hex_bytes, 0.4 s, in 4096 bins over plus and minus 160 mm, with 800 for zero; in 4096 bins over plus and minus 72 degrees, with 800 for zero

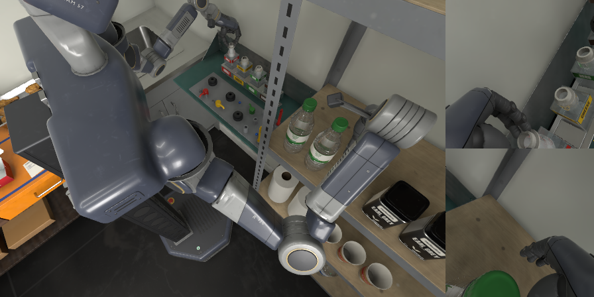R 314 513 310, 0 100 0, 58 0 81, 96, tips 15 -12 123, 21 106 124, 4 106 125, -13 107 122, -28 104 102. L -5 666 932, 4 100 3, -98 5 -21, 18, tips 15 -27 124, 24 -60 126, 6 -61 125, -11 -43 56, -22 -42 51. Base. Camera 1744, -6 87 49, 100 7 0

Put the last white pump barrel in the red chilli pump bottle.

80080080080080080000080080080080080080080080080080080080080080080080580A882800800800F86800800800800800800800800800800800800800800800800800800
